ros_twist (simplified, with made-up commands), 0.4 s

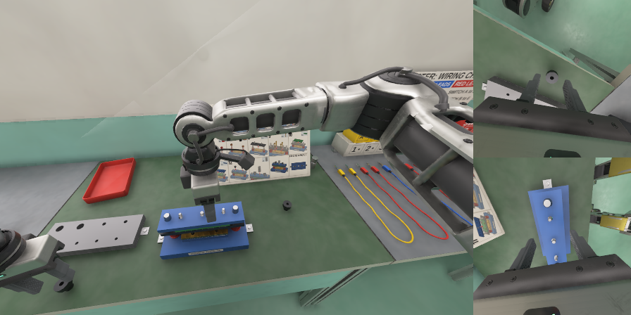R 367 31 149, 0 0 -100, -99 -11 0, 68. L 270 371 58, 0 0 -100, -27 96 0, 46. Base. Camera 125 -9 477, 78 -8 -62, -10 -99 0

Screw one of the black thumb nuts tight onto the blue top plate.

right_twist: {linear: {x: 0.004, y: -0.275, z: 0.034}, angular: {x: 0.00, y: -0.01, z: 1.21}}
right_gripper: {position: 0.068}
left_twist: {linear: {x: 0.000, y: 0.000, z: -0.002}, angular: {x: 0.00, y: 0.00, z: 0.00}}
left_gripper: {position: 0.046}
cmd_vel: {linear: {x: 0.000, y: 0.000}, angular: {z: 0.000}}
